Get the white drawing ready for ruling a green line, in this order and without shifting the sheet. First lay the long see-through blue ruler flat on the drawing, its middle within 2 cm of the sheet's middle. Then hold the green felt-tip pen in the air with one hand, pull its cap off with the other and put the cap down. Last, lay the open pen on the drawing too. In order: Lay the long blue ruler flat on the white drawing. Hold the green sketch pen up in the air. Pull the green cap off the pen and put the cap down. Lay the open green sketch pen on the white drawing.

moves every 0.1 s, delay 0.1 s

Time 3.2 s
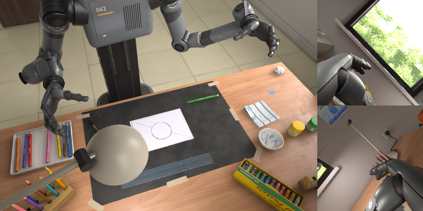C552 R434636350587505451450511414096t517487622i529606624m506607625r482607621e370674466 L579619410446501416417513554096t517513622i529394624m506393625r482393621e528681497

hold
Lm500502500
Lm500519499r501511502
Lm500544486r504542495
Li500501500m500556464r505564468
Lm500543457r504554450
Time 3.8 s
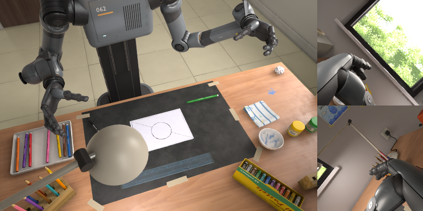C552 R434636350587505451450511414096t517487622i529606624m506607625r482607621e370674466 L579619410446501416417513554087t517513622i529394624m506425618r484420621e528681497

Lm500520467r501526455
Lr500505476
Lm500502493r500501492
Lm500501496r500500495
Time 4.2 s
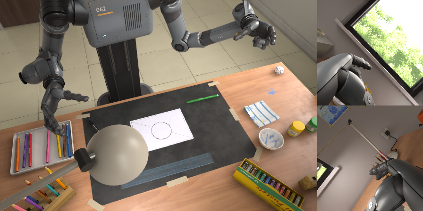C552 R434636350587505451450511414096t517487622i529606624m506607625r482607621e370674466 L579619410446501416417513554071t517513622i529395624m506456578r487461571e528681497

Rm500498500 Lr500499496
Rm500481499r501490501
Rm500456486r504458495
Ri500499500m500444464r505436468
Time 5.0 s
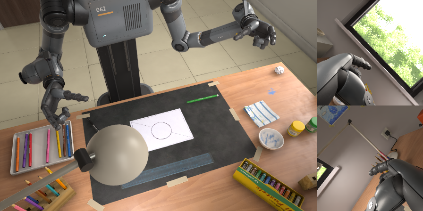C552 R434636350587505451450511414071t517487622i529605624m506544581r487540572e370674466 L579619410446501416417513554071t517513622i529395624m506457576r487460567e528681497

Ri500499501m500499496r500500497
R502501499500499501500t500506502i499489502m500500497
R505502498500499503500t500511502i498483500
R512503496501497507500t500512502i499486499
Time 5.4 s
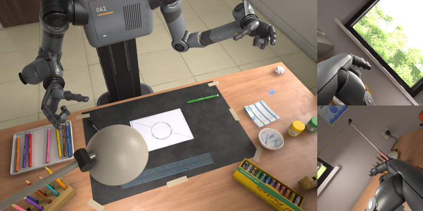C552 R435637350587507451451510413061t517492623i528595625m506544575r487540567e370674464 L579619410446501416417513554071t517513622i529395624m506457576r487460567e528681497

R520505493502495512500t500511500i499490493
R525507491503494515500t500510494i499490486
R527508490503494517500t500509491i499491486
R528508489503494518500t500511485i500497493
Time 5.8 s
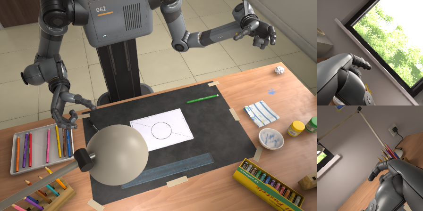C552 R443640348588523458456505410041t517505622i527581615m506544575r487540567e368675454 L579619410446501416417513554071t517513622i529395624m506457576r487460567e528681497

R529508489503493517500t500508492i500501500
R530508489503493517500t500507500i499494498m500500498r500500498e505495452
R530508490503493518500t500500499i500498498m500500499r500500499e509494453
R530508490502493518500t500502499i500497500e511491452
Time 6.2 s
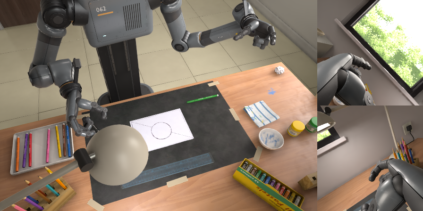C552 R458645343581550469466497406028t517515614i527575609m506544574r487540566e370673429 L579618410446501416417513554071t517513622i529395624m506457576r487460567e528681497

R530508490502493517500t500500494i500502499m500500501r500500501e512488454
R530508490503493517500i500501499e516486455
R530508490503493517500e520485457
R531509490503493517500i500501500e522483459
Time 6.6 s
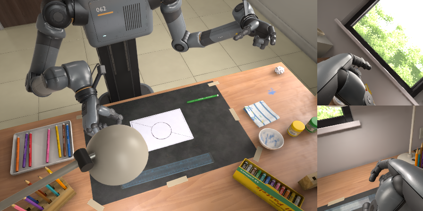C552 R470650339568571479478493403029t517515608i527577609m506544575r487540567e377668409 L579619410446501416417513554071t517513622i529395624m506457576r487460567e528681497

R532509490503493518500e518474456
R531508490503493517500e515465455
R530508490503493517500e516462458
R531508490503493517500e521461462
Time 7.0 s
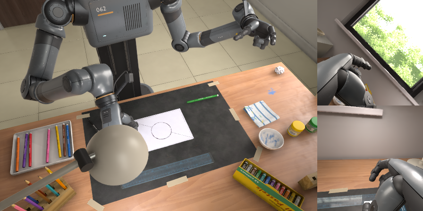C552 R483655335548587488490492401029t517515608i527578609m506544575r487540567e385654391 L579619410446501416417513554071t517513622i529395624m506457576r487460567e528681497

R532508490502493517500e526460465
R532509490502493517500e532466472
R531509491503493517500e536468478
R532511491503493517500e541470483
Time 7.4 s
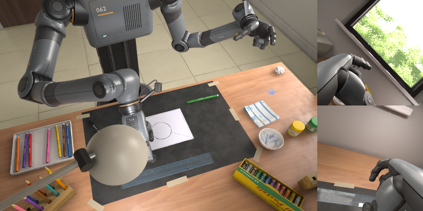C552 R496659331524597495502495400029t517515608i527578609m506544575r487540567e399639378 L579619410446501416417512554071t517513622i529395624m506457576r487460567e528681497

R532514491503493516500e543470487
R528522492502494514500e539480494
R522532493501495511500e532487498
R514534496501497507500e520495501
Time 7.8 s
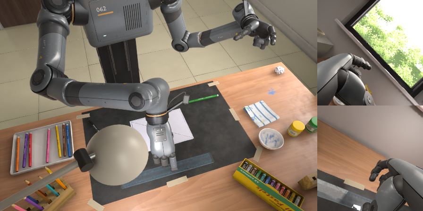C552 R506667328504600499511499401029t517515608i527578609m506544575r487540567e412630375 L579619410446501416417512554071t517513622i529395624m506457576r487460567e528681497

R506525499e509500501
R501514501e501504501
hold
hold
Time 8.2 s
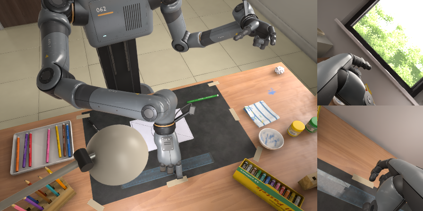C552 R508676327500600500512500401029t517515608i527578609m506544575r487540567e418629375 L579619410446501416417513554071t517513622i529395624m506457576r487460567e528681497

R500500500
hold
R498502500
R494504500
R491510500
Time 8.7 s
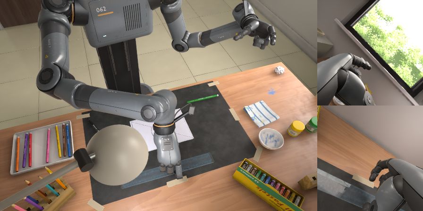C552 R508677327500600500513500401029t517515608i527578609m506544575r487540567e417630375 L579619410446501416417513554071t517513622i529395624m506457576r487460567e528681497

R489516500
R492518499
R497515498
R500511497
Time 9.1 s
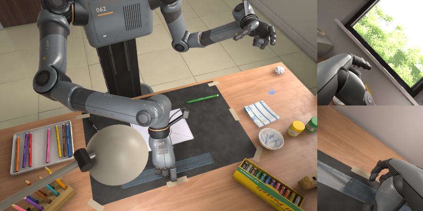C552 R504683327500600500513500401029t517515608i527578609m506544575r487540567e414633376 L579619410446501416417513554071t517513622i529395624m506457576r487460567e528681497

R501510498
R501506499
R500503500
hold
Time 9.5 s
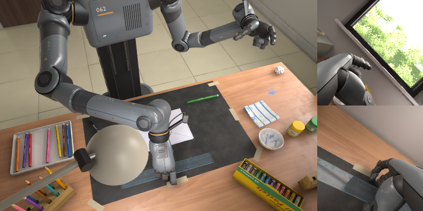C552 R505686326501600500513500401029t517515608i527577608m506544575r487540567e414633376 L579618410446501416417513554071t517513622i529395624m506457576r487460567e528681497

hold
R500502500t500503500i500497501
R500501501t500505500i500495501
hold
Rt500504500i500495500
Rt500503500i500495500
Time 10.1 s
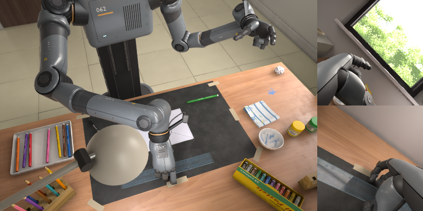C552 R505686326501600500513500401023t517519608i526573609m506544575r487540567e414633376 L579619410446501416417512554071t517513622i529395624m506457576r487460567e528681497

Ri500495500
Rt500502500i500495500
Rt500499500i500499500
Rt500502499i500497499m500500498r500500499
Rt501505498i500494497m500500497r500500497
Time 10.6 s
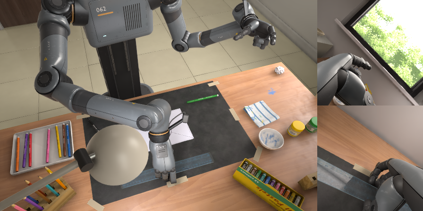C552 R505686326500600500513500401019t517521608i526569609m506544575r487540567e414633376 L579619410446501416417513554071t517513622i529395624m506457576r487460567e528681497

R500500500t501507498
R500499500t500508498i499491497m500500497r500500497
R500496500m500500497r500500497
R500491500m500500497r500500497
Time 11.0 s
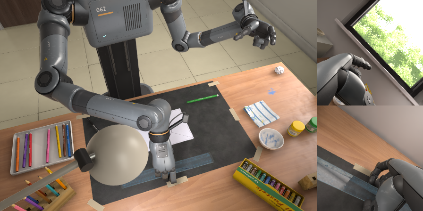C552 R505686326500600500513500401018t517522608i526569609m506544571r487540563e414633376 L579619410446501416417512554071t517513622i529395624m506457576r487460567e528681497

R500487501t501508498m500500497r500500497
R499482509500499500500
R497479519m500500497r500501497e491496498
R495485532500498500500e487502500
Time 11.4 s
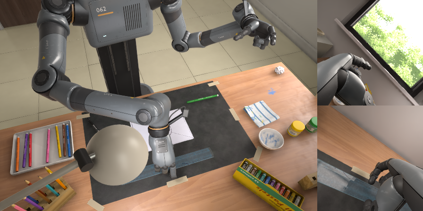C552 R504679330500600500513500401018t517521608i526569609m506544567r487540560e412631375 L579619410446501416417513554071t517513622i529395624m506457576r487460567e528681497

R495494543500497500500t502508497m500500497r500501498e485505501
R494499547500497501500e486507502
R494500548500497501500m500501498r500501499
R493501548500497501500
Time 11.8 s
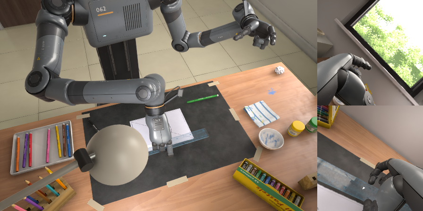C552 R501677349500600499518499402011t518526607i526563607m506544565r487542558e406633376 L579619410445501416417513554071t517513622i529395624m506457576r487460567e528681497

R494503546501497500500t500505499i500495499m500501499r500501499e495499500
R496511536501498500500t500504500i500497500m500500499r500501499e497497499
R497518522t499499502i500499503m500499511r500498510e499500500
R499514510501499501500t499500502i500498503
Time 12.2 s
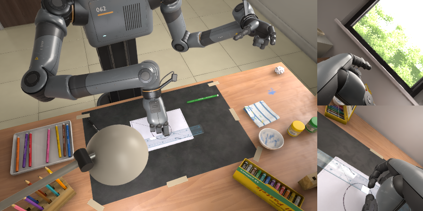C552 R499681365500600500521499402004t518531606i525559607m506544565r487542558e404633376 L579619410446501416417513554071t517513622i529395624m506457576r487460567e528681497

Rt499502501i500498502
Rt499504500i499496500
R500500500t500505500i500495500m500500501
Rt500505500i500495500
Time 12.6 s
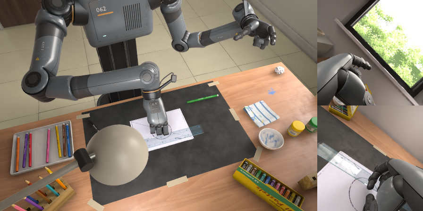C552 R499683365500600500521500402000t517533607i525555609m506544575r487540567e404634376 L579619410446501416417513554071t517513622i529395624m506457576r487460567e528681497

Ri499495500
R500499500t500497500i501507500
R500495498t500491500i501514500
R499491493500502500500t500485501i502519500
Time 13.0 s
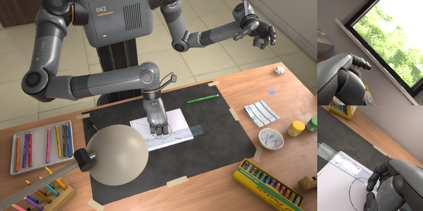C552 R499682365500600500521500402001t517533608i525558609m506544575r487540567e404633376 L579619410446501416417513554071t517513622i529395624m506457576r487460567e528681497

R499492483500504500500t500483500i502518500
R499496476500505500500t500488501
R498499478500504500500t500493500
R499500485500503500500t500497500
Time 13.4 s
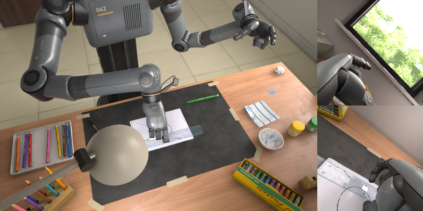C552 R499680357500600501515501401026t517517608i527576609m506544575r487540567e405631375 L579619410446501416417512554071t517513622i529395624m506457576r487460567e528681497

R499499493
hold
R500500500
hold
R500501500
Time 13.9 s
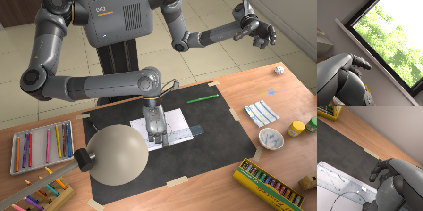C552 R499680355500600500514501401028t517516608i527576609m506544575r487540567e405631375 L579619410446501416417513554071t517513622i529395624m506457576r487460567e528681497

R500504500
R500508500
R499512500
R499514500
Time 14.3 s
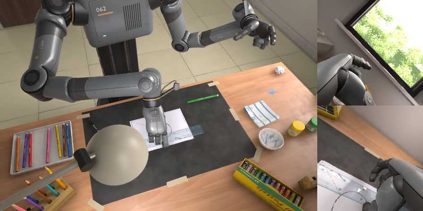C552 R499682355500600500514500401028t517516608i527576609m506544575r487540567e405632375 L579619410446501416417513554071t517513622i529395624m506457576r487460567e528681497

R500512500
R500508500
hold
R500502501
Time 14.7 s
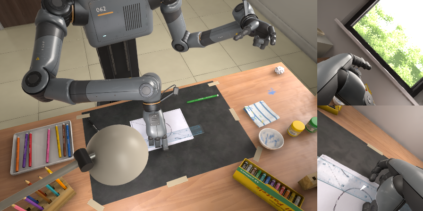C552 R499686355500600500514500401028t517516608i527576608m506544575r487540567e405633376 L579619410446501416417513554071t517513622i529395624m506457576r487460567e528681497

hold
R500502501500500500500
Rt500504500i500497501
R500501500t500505500i499496501
R500500500
Rt500504500i499495500
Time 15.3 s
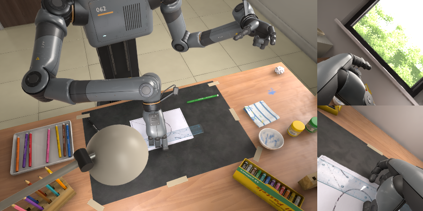C552 R499686355500600500514500401022t517520608i526573609m506544575r487540567e405633376 L579619410446501416417513554071t517513622i529395624m506457576r487460567e528681497

Ri499495500
Rt500502500i499495500
Rt500502500i499495500
Rt500501499i500498499r500500499
Rt501505498i500495498m500500497r500500497
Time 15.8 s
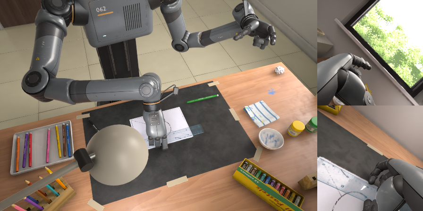C552 R499686355500600500514500401019t517521608i526569609m506544575r487540567e405633376 L579619410446501416417513554071t517513622i529395624m506457576r487460567e528681497

Rt501509497i499491496
Ri499491497m500500497r500500497
Rm500500497r500500497
Rm500500497r500500497
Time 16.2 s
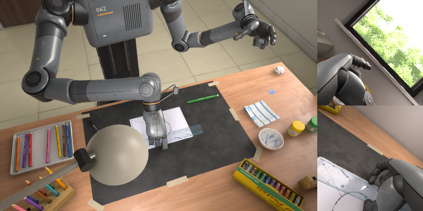C552 R499686355500600500514500401018t517521608i526569609m506544572r487540564e405633376 L579619410446501416417513554071t517513622i529395624m506457576r487460567e528681497

Rm500500497r500500497
R500501498
R500501496m500500497r500500497
R501501494e501503501
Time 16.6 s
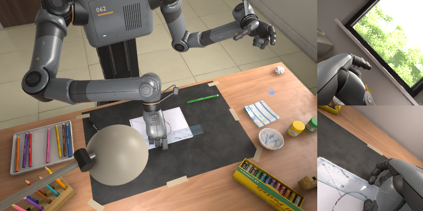C552 R499686354500600500514500401018t517521608i526569609m506544568r487540560e405633376 L579619410446501416417513554071t517513622i529395624m506457576r487460567e528681497

R501501495
R500501497m500500497r500501498
hold
hold
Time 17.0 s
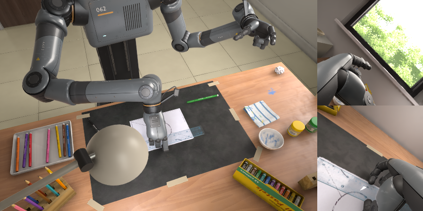C552 R499686353500600500514500401018t517521608i526569609m506544565r487541557e405634376 L579619410446501416417513554071t517513622i529395624m506457576r487460567e528681497

Rm500501498r500502499
R500499500
R500496500
R500492500
R500490500
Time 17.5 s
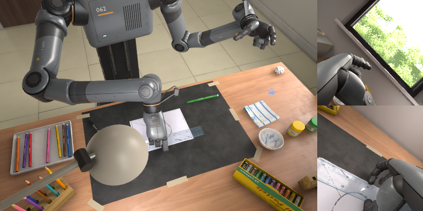C552 R499684353500600500514500401019t517522608i526569610m506545563r486543556e405633376 L579619410446501416417512554071t517513622i529395624m506457576r487460567e528681497

R500490500
R500491500
hold
hold
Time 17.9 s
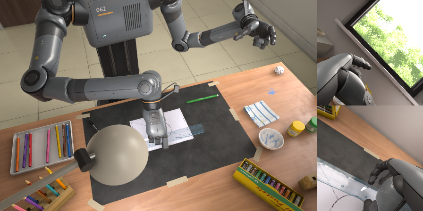C552 R499681353500600500514500401019t517522608i526569610m506545563r486543556e405632375 L579619410446501416417513554071t517513622i529395624m506457576r487460567e528681497

hold
R500500505500499500500
R499500510500498500500
R498500518500497500500
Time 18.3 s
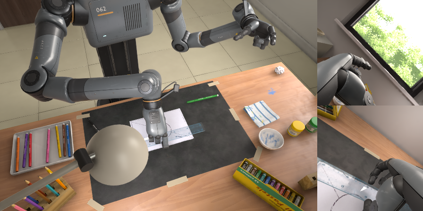C552 R499681355500600500515500401019t517522608i526569610m506545563r486543556e404632375 L579619410446501416417513554071t517513622i529395624m506457576r487460567e528681497

R497501524500496500500
R497504524500496500500
R498507520500497500500e498508503
R499509511500498500500
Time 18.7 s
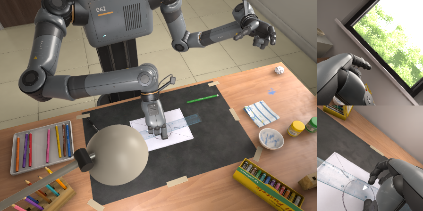C552 R498683364500600500521500402019t517522608i526569610m506545563r486543556e403633376 L579619410446501416417513554071t517513622i529395624m506457576r487460567e528681497

R500509504
R500506500
hold
hold
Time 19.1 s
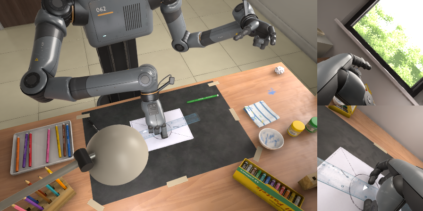C552 R498685365500600500522500402019t517522608i526569610m506545563r486543556e403635376 L579619410446501416417513554071t517513622i529395624m506457576r487460567e528681497

hold
Rt501504499i500495498 L498502500502500499500t500495502i499510502
Rt500501500i500499500 L496505499504501497500t500489502i498516500
R500499500t500499500i500501500 L493510499507502494500i499515498
R500498500t500498500i500502500 L491514499509503491500t500490500i499512492
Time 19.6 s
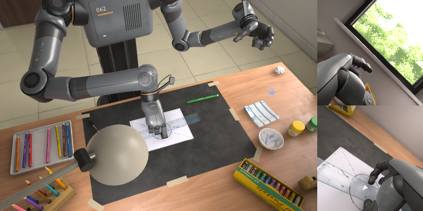C552 R498685365500600500522500402019t517522608i526569610m506545563r486543556e403635376 L577621410445508417418513556054t517504624i528410624m506457576r487460567e529681499

R500493500t500497500i500503500 L488517498511504490500t500491496i499511486
R500485501t500496500i500506500m500499504r500499504 L486518497513504489500t500490491i499511487
R499472503497499500500m500498507r500497506 L486519497514504488500t500488486i499510492
R498461506493498500500i500503499m500499508r500498507e501477493 L486519498514504488500t500488487i499510497
